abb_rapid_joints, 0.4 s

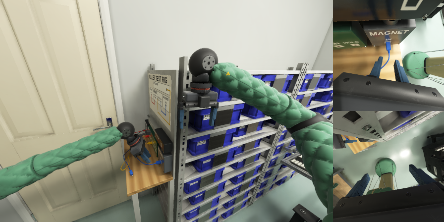R joints 94 49 -57 130 -63 115 -93, 510 -188 1268, 0 0 -100, 0 -100 0, 110. L joints 71 40 -70 117 91 -75 -24, 663 5 991, -6 -50 -87, -99 11 0, 32. Torso joints 656. Camera 155 -15 1456, 93 -15 -34, -16 -99 0
T_ROB_R: MoveAbsJ [94.4,49.2,-57.1,129.6,-63.3,115.0,-92.7], vmax, fine, tool0;
T_ROB_R: g_MoveTo 110.0;
T_ROB_L: MoveAbsJ [70.6,40.2,-69.9,116.8,91.3,-75.2,-23.6], vmax, fine, tool0;
T_ROB_L: g_MoveTo 31.9;
Set_torso [656.0];

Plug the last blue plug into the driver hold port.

T_ROB_R: MoveAbsJ [94.4,49.2,-57.1,129.7,-63.2,115.0,-92.7], vmax, fine, tool0;
T_ROB_L: MoveAbsJ [71.0,40.2,-69.1,111.0,102.1,-84.3,-52.1], vmax, fine, tool0;
